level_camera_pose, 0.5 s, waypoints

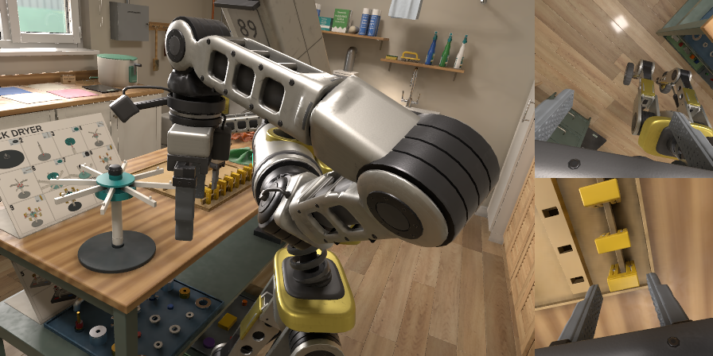R -152 549 1256, 1 100 0, 88 -1 -47, 52. L -75 243 469, 0 100 0, -4 0 100, 110. Base. Camera 631, 4 37 93, 99 -11 0
R462637564501600500588499453052 L481561367500600500496500600110 B500500500

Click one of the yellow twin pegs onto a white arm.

R462644564500600500588500453052
